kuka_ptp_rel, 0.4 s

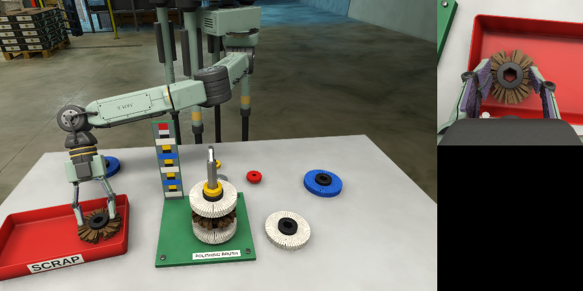R joints 45 95 100 70 114 88 79, 467 -659 50, 52 -16 -84, -29 -96 0, 63. Torso joints 616. Base. Camera 1049 -675 563, -69 47 -54, 58 82 -3

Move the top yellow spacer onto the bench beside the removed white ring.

PTP_REL {A1 -0.28, A2 3.24, A3 -1.91, A4 1.10, A5 -2.34, A6 2.71, A7 0.84}
